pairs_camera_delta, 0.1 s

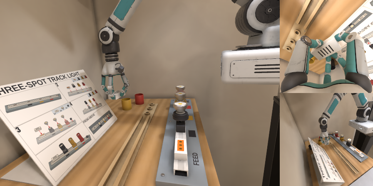R -110 2 717, 8 96 25, -90 -4 44, 33, tips 0 -28 145, 44 -13 146, 7 22 142, -7 22 143, -44 -13 145. Base. Camera 318, -8 -97 -25

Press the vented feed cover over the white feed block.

position x=+7 y=+8 z=-51 rotation rx=-0.5 ry=-1.8 rz=-0.9 grip=-15 thumb thumb_x=+0 thumb_y=+36 thumb_z=-27 index index_x=-53 index_y=+18 index_z=-35 middle middle_x=+0 middle_y=-41 middle_z=-26 ring ring_x=+1 ring_y=-42 ring_z=-28 little little_x=+52 little_y=+16 little_z=-34 | base forward=+0 left=+0 turn_left=+0.0
